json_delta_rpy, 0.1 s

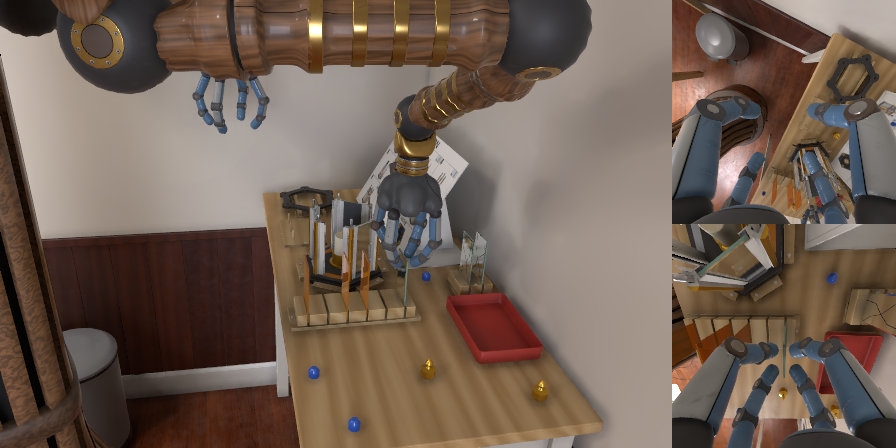R 605 -187 138, -1 0 -100, 31 -95 0, 30, tips 0 -25 179, 24 0 179, 0 25 179, -25 0 179. L 511 345 301, 0 0 -100, 76 65 0, 95, tips 0 58 179, 58 1 178, 0 -57 178, -57 0 179. Camera -122 -893 694, 55 71 -44, 80 -60 3

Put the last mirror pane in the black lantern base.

{"right": {"grip": 0.13, "thumb": {"thumb_x": 0.0, "thumb_y": 4.6, "thumb_z": 0.5}, "index": {"index_x": -3.9, "index_y": 0.0, "index_z": 0.0}, "middle": {"middle_x": 0.0, "middle_y": -4.9, "middle_z": 0.0}, "ring": {"ring_x": 5.0, "ring_y": -0.1, "ring_z": -0.1}}, "left": {"position": {"x": 0.1, "y": 0.0, "z": 0.0}}}
